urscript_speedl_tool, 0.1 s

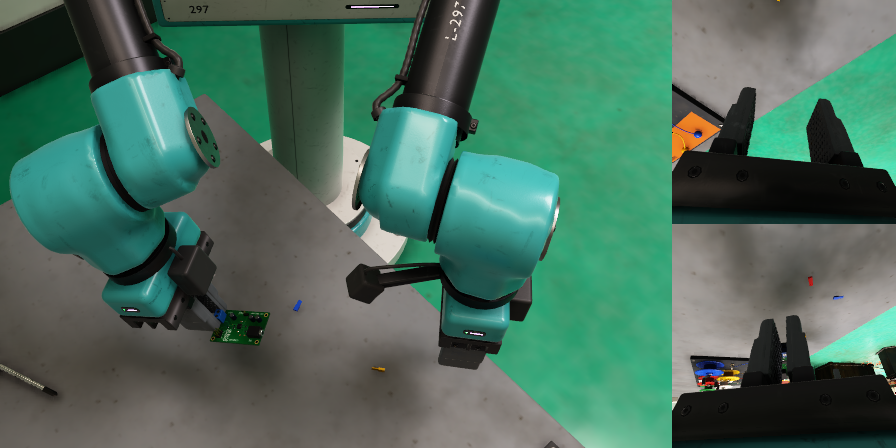R -132 593 322, 36 93 -7, 25 -3 97, 9. L 124 602 307, 0 100 0, 15 0 99, 50. Camera 685, 0 81 59, 100 0 0

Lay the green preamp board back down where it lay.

speedl(in_tool([-0.184, 0.010, 0.086, 0.09, 0.55, 0.33]), a=5) # right
rq_move(255) # right
speedl(in_tool([-0.202, 0.040, -0.077, 0.00, 0.00, 0.00]), a=5) # left
rq_move(120) # left
